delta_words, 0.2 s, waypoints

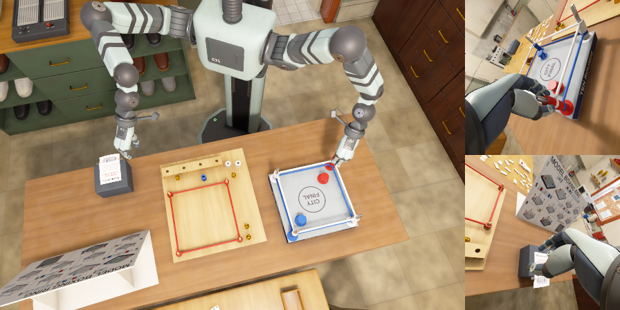R -350 944 430, 0 100 0, -37 0 -93, 18, tips 12 18 104, 13 61 105, 5 36 62, -8 34 55. L 364 1021 435, -3 100 1, 33 0 95, 17, tips 12 -24 105, 20 -54 106, 5 -54 105, -8 -36 47. Base. Camera 1137, -1 92 40, 100 1 0

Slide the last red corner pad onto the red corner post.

R right 0 tipaway 0 open 1t500500500i500500500m500500500r500499499 L right 0 open 2t500502500i500498500m500497500r500500500 B500500500
